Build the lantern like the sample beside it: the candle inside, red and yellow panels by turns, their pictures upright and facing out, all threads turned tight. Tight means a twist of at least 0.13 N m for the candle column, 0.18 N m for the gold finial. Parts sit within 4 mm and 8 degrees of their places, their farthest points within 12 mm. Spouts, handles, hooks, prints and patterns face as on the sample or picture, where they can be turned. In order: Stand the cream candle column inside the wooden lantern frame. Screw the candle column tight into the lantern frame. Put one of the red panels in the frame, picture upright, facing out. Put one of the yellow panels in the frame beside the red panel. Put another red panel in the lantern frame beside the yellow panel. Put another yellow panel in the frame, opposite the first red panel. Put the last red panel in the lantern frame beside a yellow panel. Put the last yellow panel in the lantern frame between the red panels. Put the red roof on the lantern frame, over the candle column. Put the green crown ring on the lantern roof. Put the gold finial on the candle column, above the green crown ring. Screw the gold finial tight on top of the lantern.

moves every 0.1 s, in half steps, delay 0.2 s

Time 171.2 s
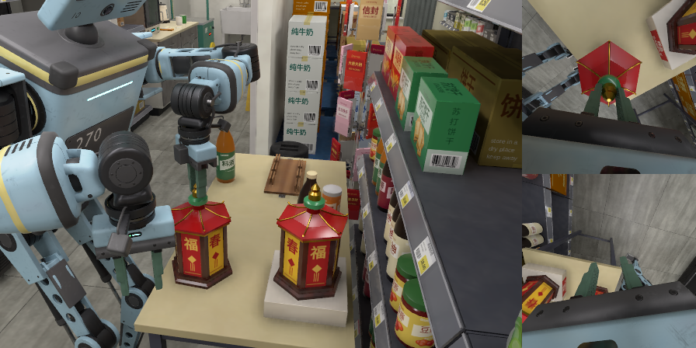C527 R450617382500600501405500469039e375574366 L461620467500600500538500407026e483563540

L498504499500612500500
L498504499500610500500
L498504499500610500500e500506500
L497504501500610500500
L497504501500610500500
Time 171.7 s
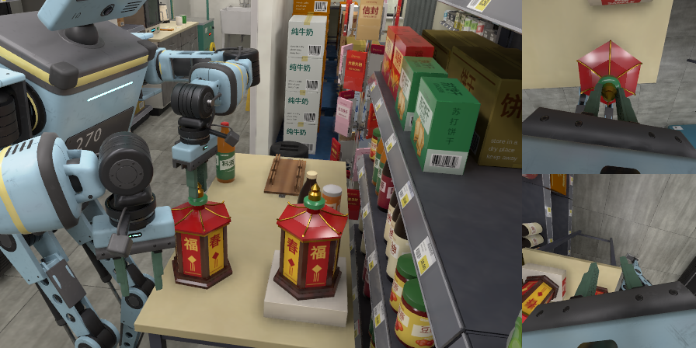C527 R450617382500600501405500469039e375574366 L461620467500600500449500414026e483565540

L498504499500608500500e499506497
L498504499500596500500
L498504499500576500500
L498504499500544500500
L498504499500516500500
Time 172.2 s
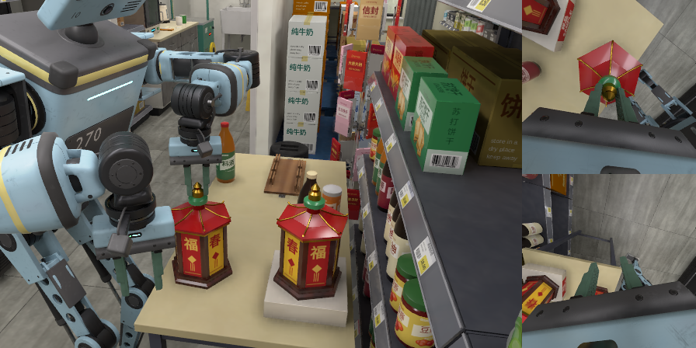C527 R450617382500600501405500469039e375574366 L461620467500600500400500493026e483566540

hold
hold
L500500500
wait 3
L500500500500500500510
hold
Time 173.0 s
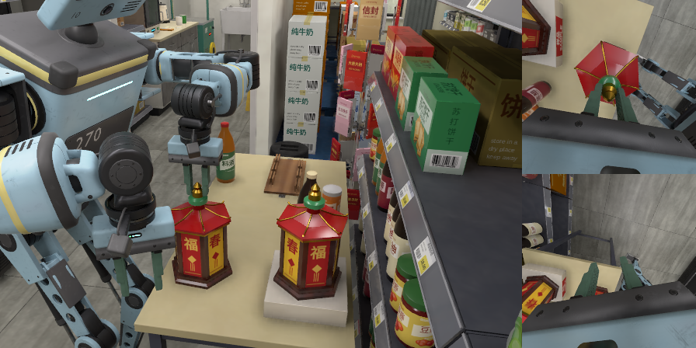C527 R450617382500600501405500469039e375574366 L461620467500600500401500513026e483567540

hold
hold
L500500500500488500500
L500500500500462500500
L498502499500434500500
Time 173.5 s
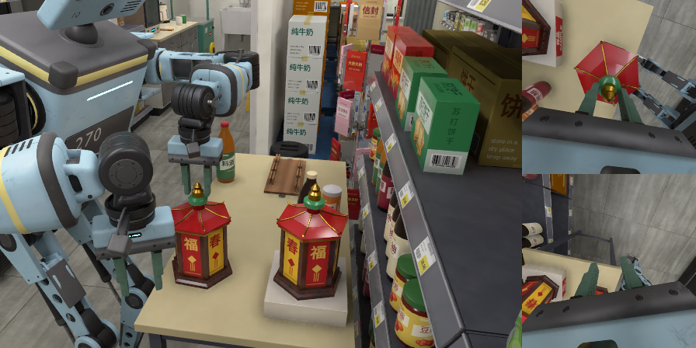C527 R450617382500600501405500469039e375574366 L461620467500600500401500513036e483567540

L500502500500410500500e500494500
L500500500500396500500
L500500500500390500500
L499500502500388500500e498492499
L500500500500390500500
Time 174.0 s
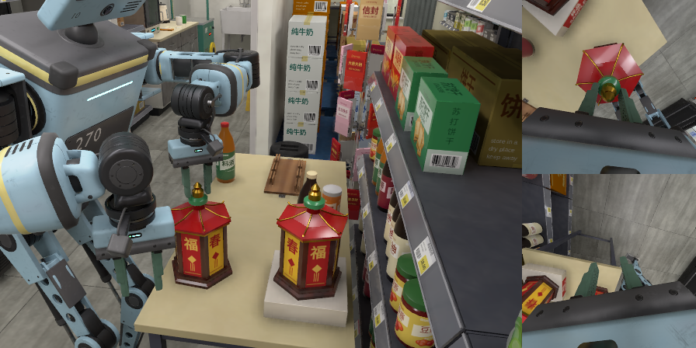C527 R450617382500600501405500469039e375574366 L461621467500600500413500451036e483566541

L500500500500390500500
L500502500502390501500e499494497
L500500500502390501500
L500498500500390500500
L500500500500390500500e501494503
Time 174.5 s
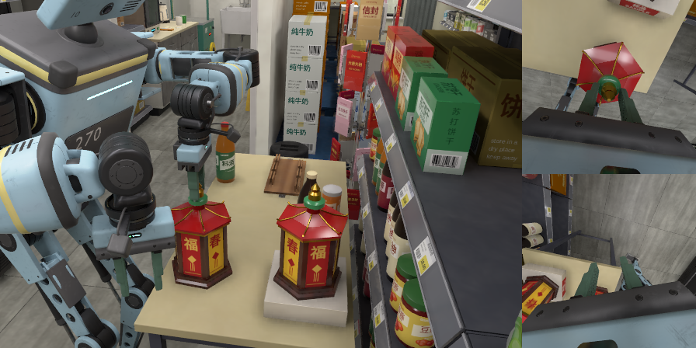C527 R450617382500600501405500469039e375574366 L461621467500600500496500400036e483565540

L500500500500388500500
L500500500500388500500
L500500500500390500500e498490499
L502500501500390500500
L500500500500390500500
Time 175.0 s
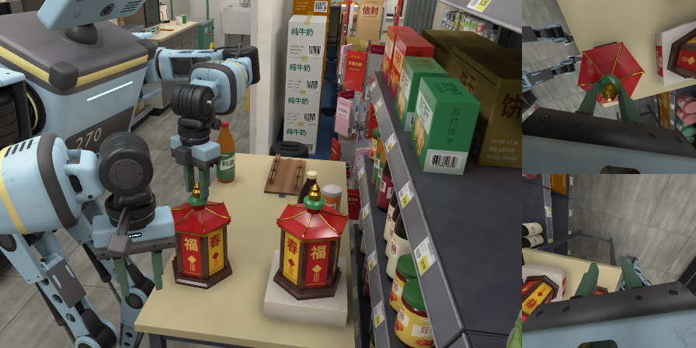C527 R450617382500600501405500469039e375574366 L461621467500600500588500453036e483563540

L500500500500390500500e498490499
L500500500500390500500
L500500500500390500500e498486499
L500502500500390500500
L500500500500390500500
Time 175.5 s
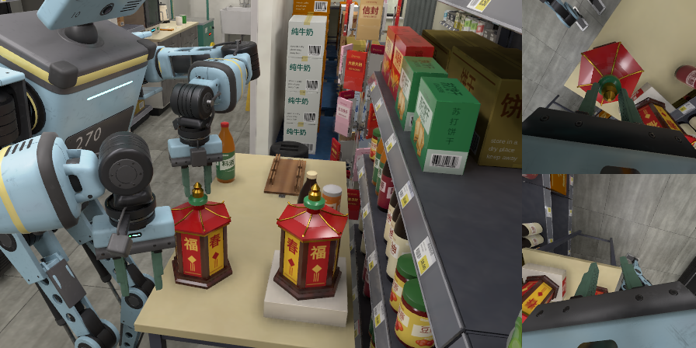C527 R450617382500600501405500469039e375574366 L461620467500600500591500541036e483561540

L500500500499390502500e499490502
L500500500499390502500
L502500501500388500500
L500500500500388500500e497484498
L500498500500390500500
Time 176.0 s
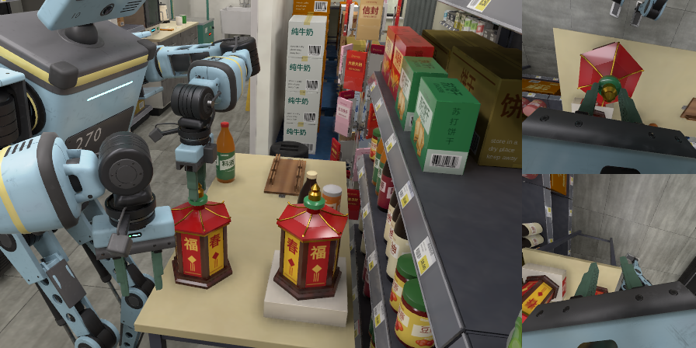C527 R450617382500600501405500469039e375574366 L461621467500600500513500599036e482558540

L500500500500396500500
L500500500500410500500e497488498
L500500500500434500500
L500500500500466500500
hold
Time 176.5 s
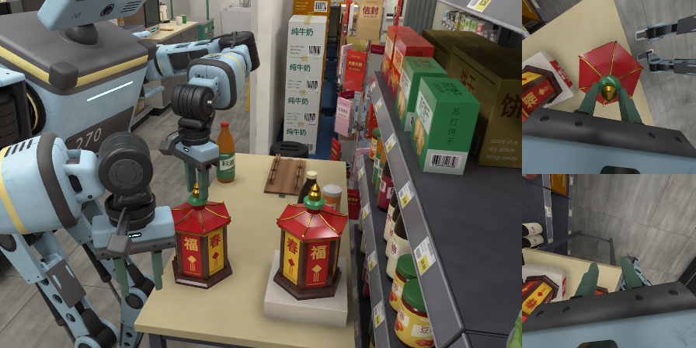C527 R450617382500600501405500469039e375574366 L461621467500600500426500568036e481555540

hold
L500500500500500500464
hold
hold
hold
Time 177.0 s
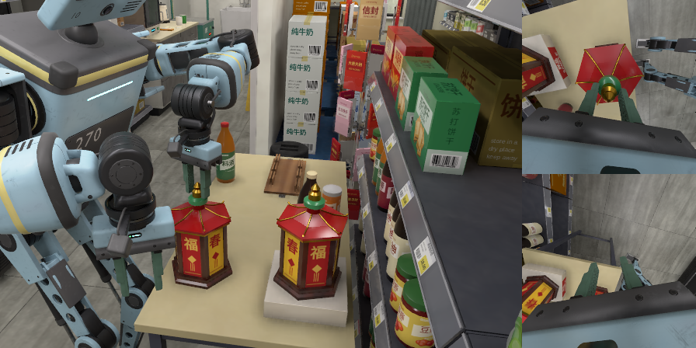C527 R450617382500600501405500469039e375574366 L461621467500600500417500556031e481554540

hold
hold
L500500500500530500500
L500502500500562500500
L500502500500588500500e502508501
L500502500500602500500
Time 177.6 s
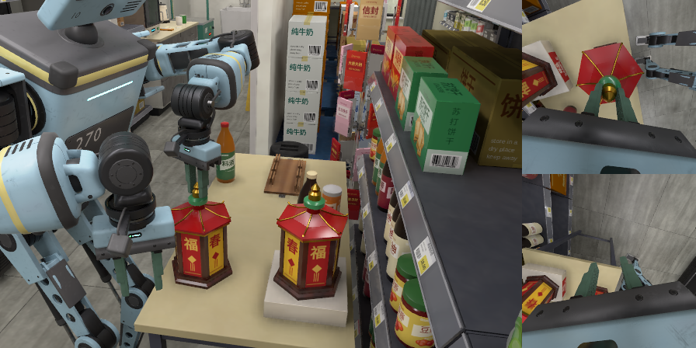C527 R450617382500600501405500469039e375574366 L461621467500600500426500567025e481555540

L500502500500608500500
L500502500500610500500
L500502500500610500500e502508501
L500502500500610500500
L498502499500612500500
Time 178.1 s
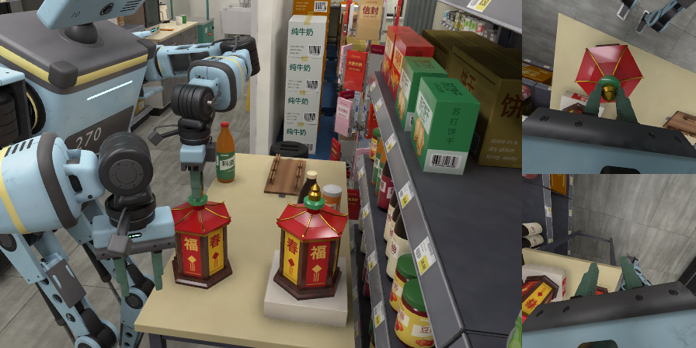C527 R450617382500600501405500469039e375574366 L461621467500600500512500599025e482558540

L500502500500612500500
L500502500500610500500e502510501
L498502499500610500500
L498502499500610500500
L498502499500612500500e502508501
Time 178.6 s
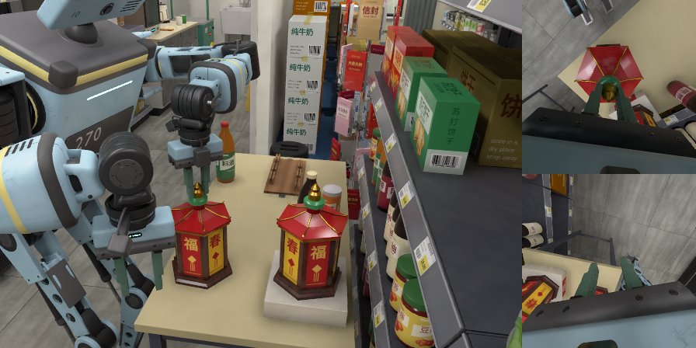C527 R450617382500600501405500469039e375574366 L461621467500600500591500542025e483561540

L498502499500612500500
L498502499500610500500
L498502499500610500500e500506500
L498502499500612500500
L498502499500612500500
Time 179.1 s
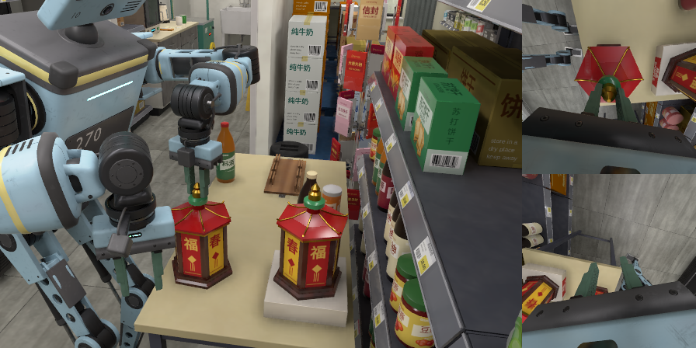C527 R450617382500600501405500469039e375574366 L461621467500600500584500445025e483563540

L498502499500610500500e502508501
L498502499500610500500
L498502499500610500500e500504500
L498502499500610500500
L498502499500612500500
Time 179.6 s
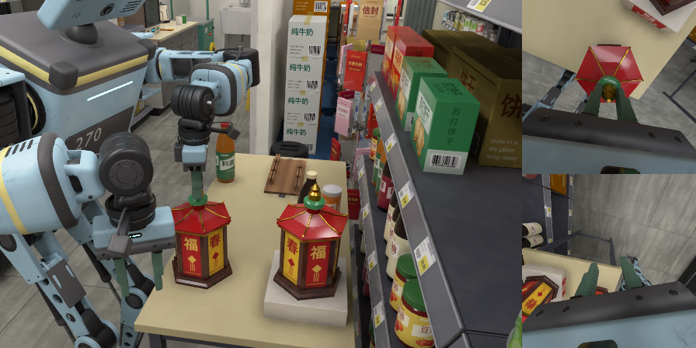C527 R450617382500600501405500469039e375574366 L461621467500600500497500400025e483565540

L498502499500612500500e502504501
L498502499500610500500
L498502499500610500500
L498502499500608500500e500504500
L498502499500596500500
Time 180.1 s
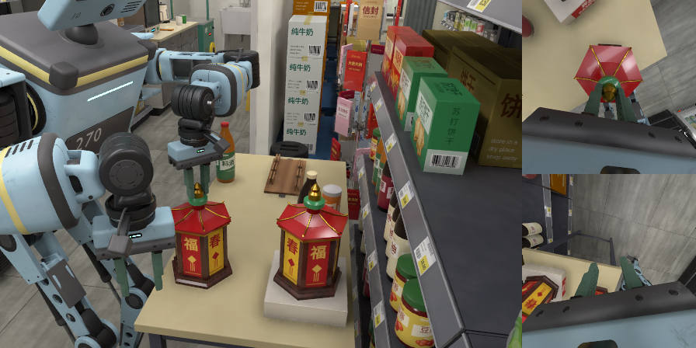C527 R450617382500600501405500469039e375574366 L461621467500600500413500450025e483566540

L498502499500576500500
L498502499500544500500
L498502499500516500500
hold
hold
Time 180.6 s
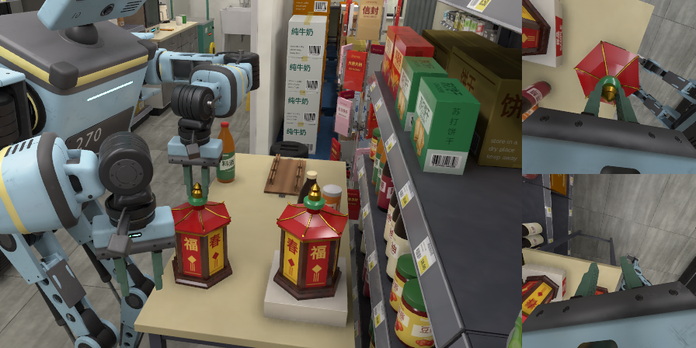C527 R450617382500600501405500469039e375574366 L461621467500600500401500514025e483567540

L500500500500500500500
hold
hold
hold
L500500500500500500510
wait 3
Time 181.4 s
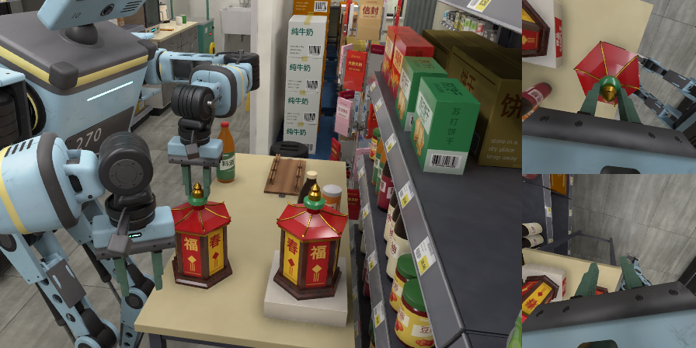C527 R450617382500600501405500469039e375574366 L461621467500600500401500515035e483568540

L500500500500488500500
L500500500500462500500
L498502499500436500500
L500502500500414500500
L500500500500402500500e500492500
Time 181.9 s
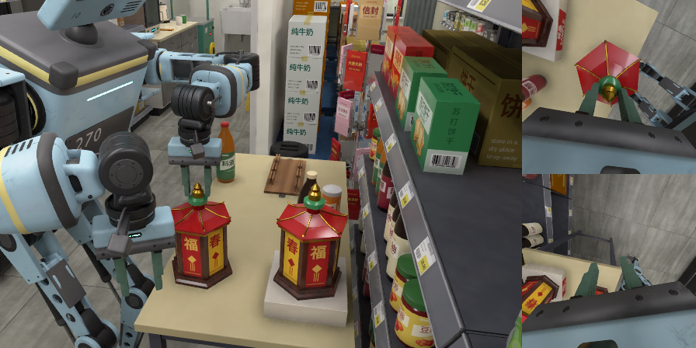C527 R450617382500600501405500469039e375574366 L461621467500600500400500496035e483568540

L500500500500396500500
L500500500500396500500
L500500500500396500500e500494500
L500500500500396500500
L500500500500396500500
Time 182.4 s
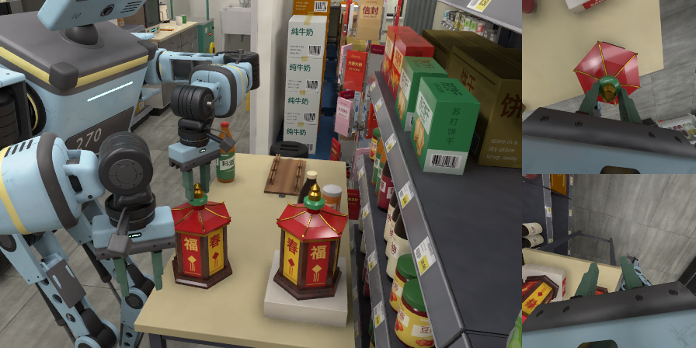C527 R450617382500600501405500469039e375574366 L461621467500600500442500419035e483567540

L500500500500396500500e498492499
L500500500500394500500
L500500500500394500500
L500502500502396501500e500494500
L500500500500396500500
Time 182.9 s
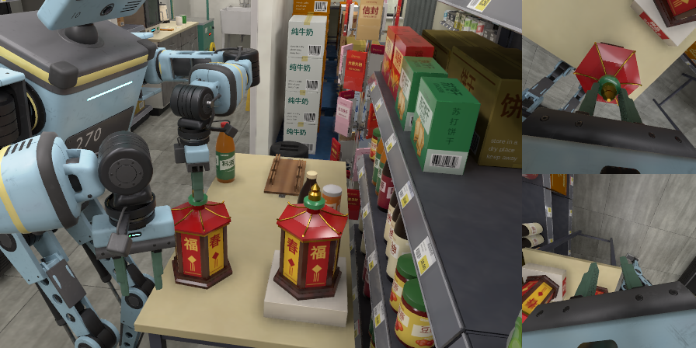C527 R450617382500600501405500469039e375574366 L461621467500600500534500406035e483565540

L500498500500396500500
L500500500500396500500e499492502
L500500500500396500500
L500500500500396500500
L500502500500396500500e500494500
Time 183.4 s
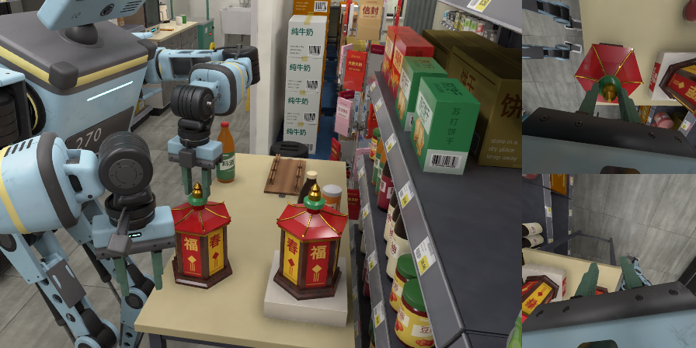C527 R450617382500600501405500469039e375574366 L461621467500600500596500474035e483564540

L502500501500396500500
L500498500500396500500
L500500500500396500500e499488502
L500500500500396500500
L500500500500400500500
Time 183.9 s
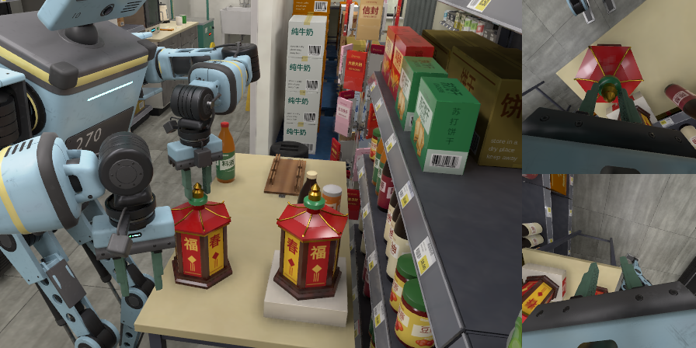C527 R450617382500600501405500469039e375574366 L461621467500600500577500564035e483562540

L500500500499414502500
L500500500500438500500e499490502
L500500500500468500500
hold
hold
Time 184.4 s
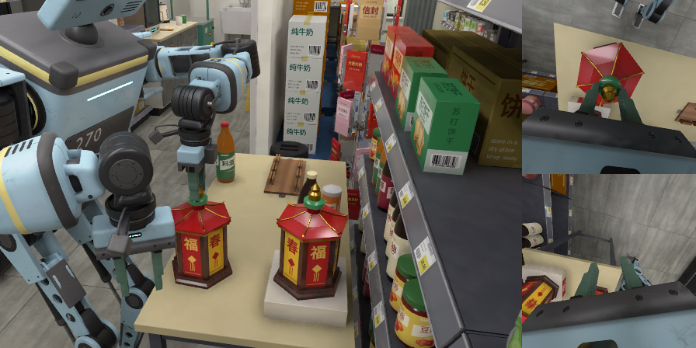C527 R450617382500600501405500469039e375574366 L461621467500600500513500599035e482560540

hold
L500500500500500500465
hold
hold
L500500500
hold
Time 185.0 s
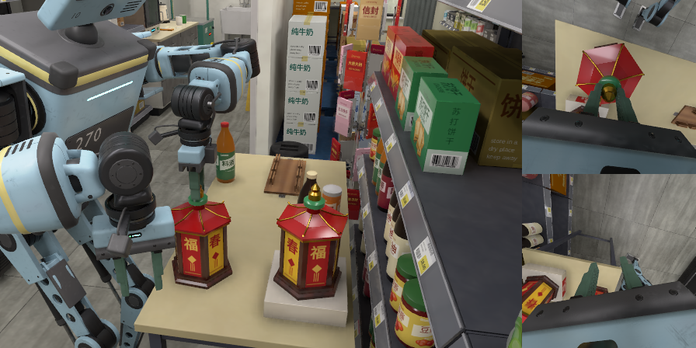C527 R450617382500600501405500469039e375574366 L461621467500600500512500599026e482559540

hold
L500502500500528500500
L500502500500558500500
L500502500500582500500
L500502500500596500500e502508501
L500502500500604500500
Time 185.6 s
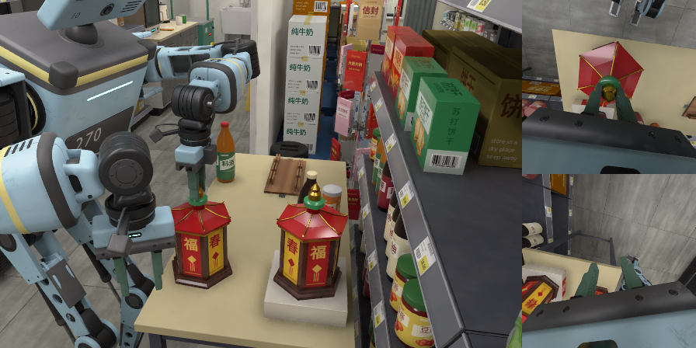C527 R450617382500600501405500469039e375574366 L461621467500600500531500595025e483560540

L500502500500606500500
L500502500500606500500e500506500
L500502500500604500500
L498502499500604500500
L498502499500604500500e502508501
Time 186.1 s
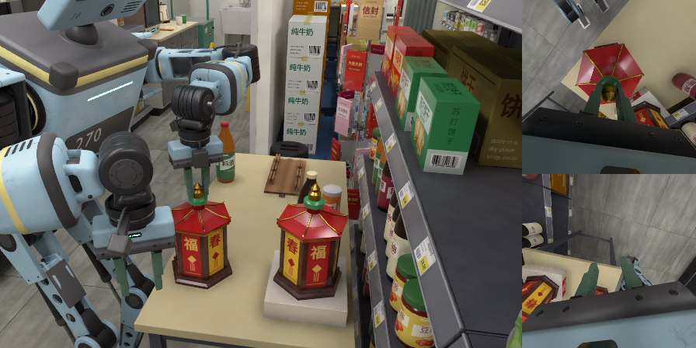C527 R450617382500600501405500469039e375574366 L461621467500600500595500532025e483563540

L498502499500606500500
L498502499500606500500
L498502499500604500500e500504500
L498502499500602500500
L498502499500590500500
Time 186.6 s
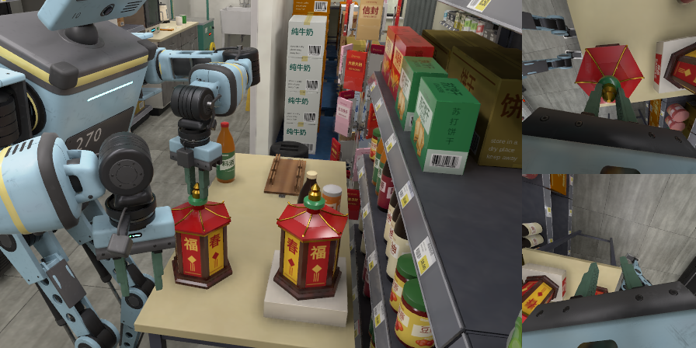C527 R450617382500600501405500469039e375574366 L461621467500600500580500440025e483565540

L498502499500574500500
L498502499500556500500
L498502499500542500500e500498500
L498502499500542500500
L498502499500546500500
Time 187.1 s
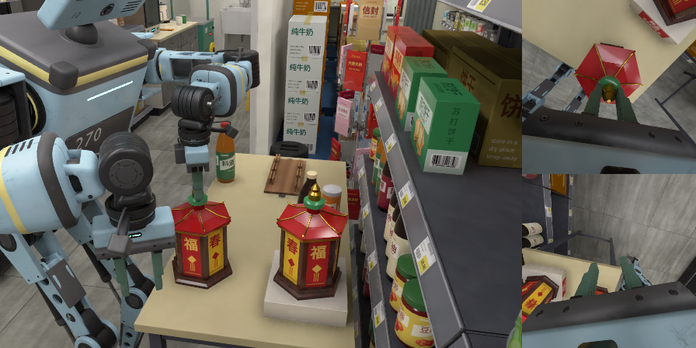C527 R450617382500600501405500469039e375574366 L461621467500600500518500402025e483566540

L498502499500550500500
L498502499500550500500
L498502499500550500500
L498502499500550500500
L498502499500552500500e500498500
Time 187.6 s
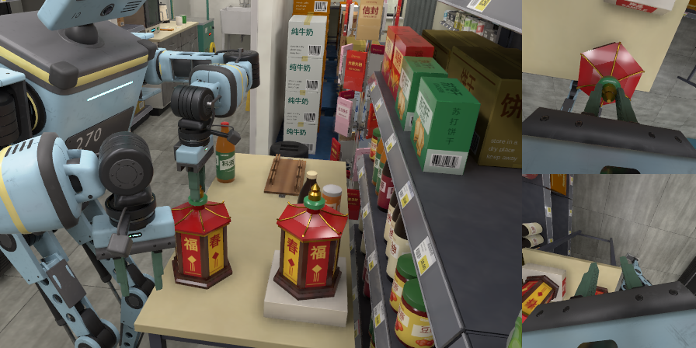C527 R450617382500600501405500469039e375574366 L461621467500600500475500403025e483566540

L497502501500550500500
L497502501500536500500
L500500500500492500500
hold
hold
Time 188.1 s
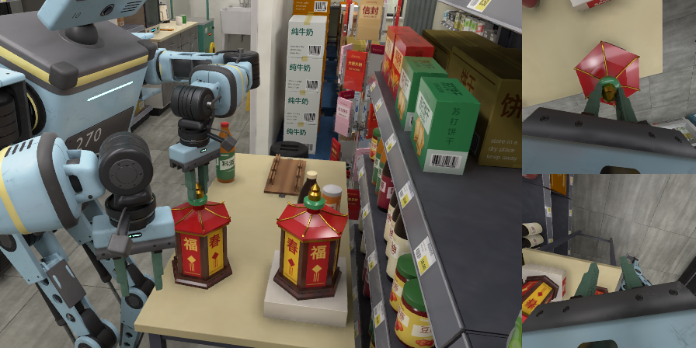C527 R450617382500600501405500469039e375574366 L461621467500600500438500422025e483567540

hold
hold
L500502500500506500500
L500504500500512500500
L500504500500510500500
hold
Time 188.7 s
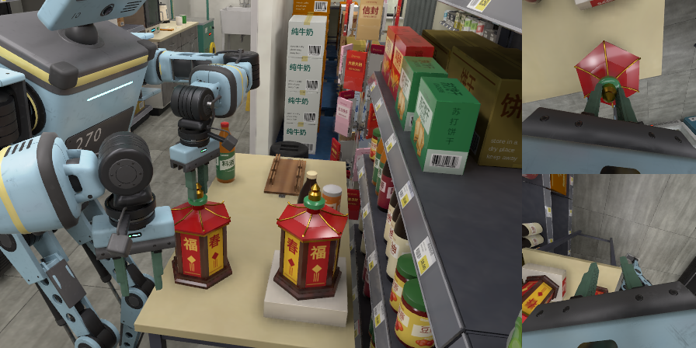C527 R450617382500600501405500469039e375574366 L461621467500600500442500418025e483567540

hold
L500504500500514500500
L500504500500526500500
L500504500500532500500
L500504500500532500500
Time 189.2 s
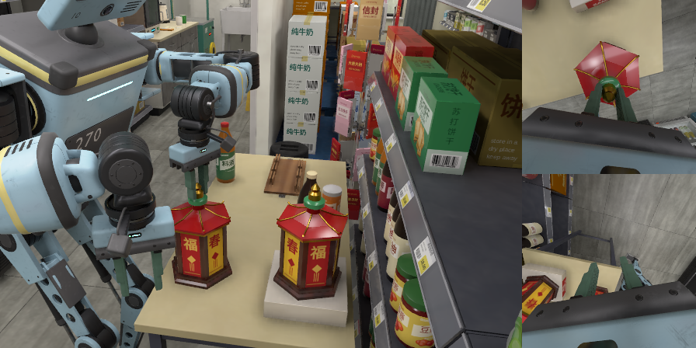C527 R450617382500600501405500469039e375574366 L461621467500600500435500424025e483567540

L500504500500532500500
L500504500500534500500
L500504500500534500500e500496500
L500504500500532500500
L500504500500520500500
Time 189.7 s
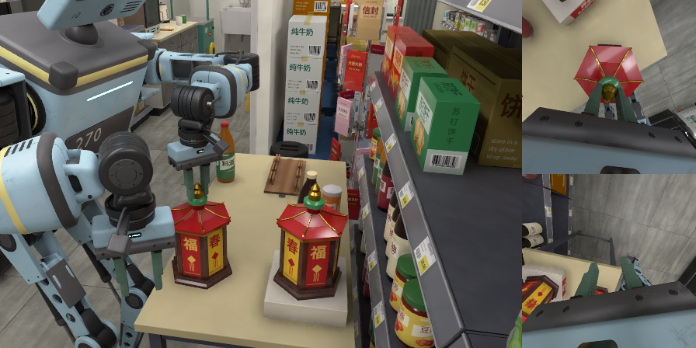C527 R450617382500600501405500469039e375574366 L461621467500600500416500445025e483568540

hold
hold
L500504500500514500500
L500504500500524500500
L500504500500526500500
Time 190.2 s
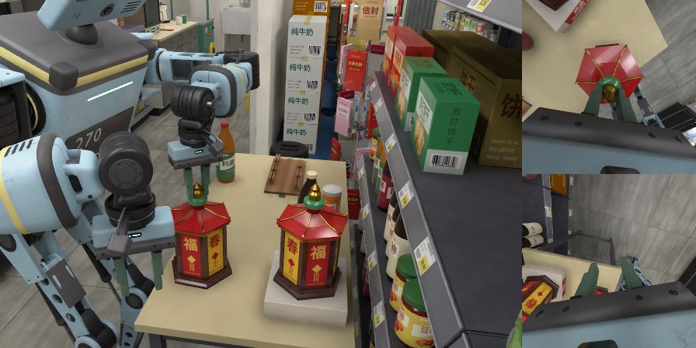C527 R450617382500600501405500469039e375574366 L461621467500600500411500455025e483567540

L500504500500526500500
L500504500500518500500
hold
hold
L500500500500500500500
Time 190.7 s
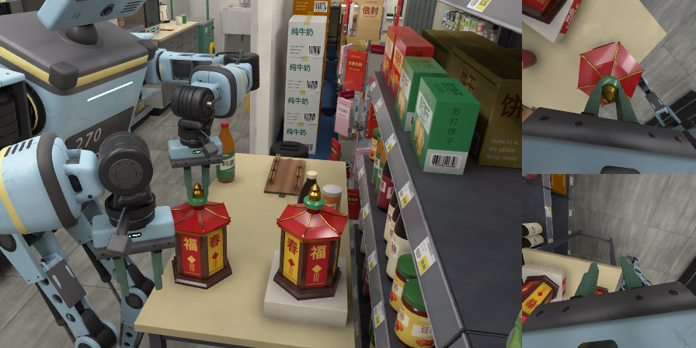C527 R450617382500600501405500469039e375574366 L461621467500600500404500472025e483568540

hold
hold
hold
L500500500500500500516
hold
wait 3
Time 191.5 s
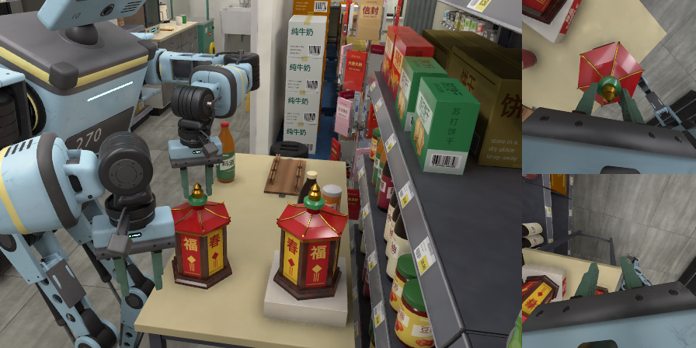C527 R450617382500600501405500469039e375574366 L461621467500600500404500472041e483568540

hold
L500490500500502500529
L502476501
L508452507500500500500
L516436519500496500500
L540444550500490500500
L564462580502486501500e520480587
L578476596502484501500e519486605
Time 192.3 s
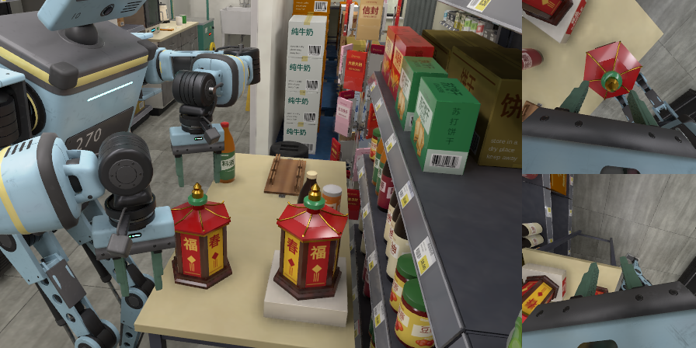C527 R450617382500600501405500469039e375574366 L463612468500600499404500471070e484563542

L578482599500482500500
L578486599500480500500
L576490595502482501500
L568496585502484501500
L558504570501486498500e493502566
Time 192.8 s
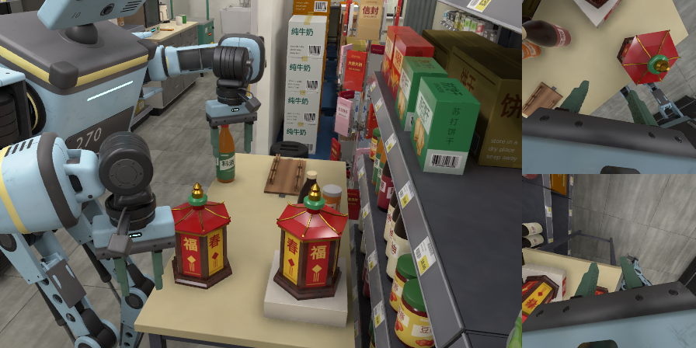C527 R450617382500600501405500469039e375574366 L482605493500600499410500457070e487561569

L539510547501492498500e494500545
L521512527500496500500
L508508510500498500500
hold
hold
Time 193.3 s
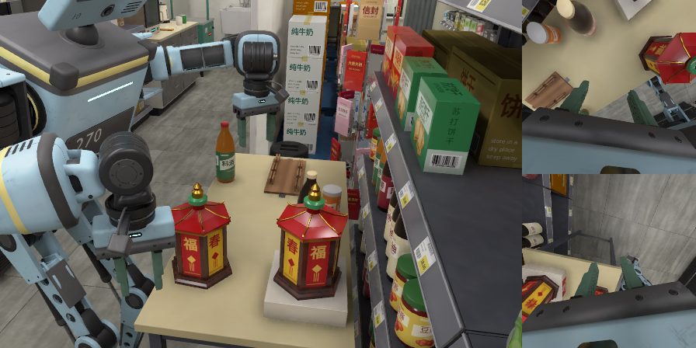C527 R450617382500600501405500469039e375574366 L494606509500600500415499448070e486562585

hold
hold
hold
hold
hold
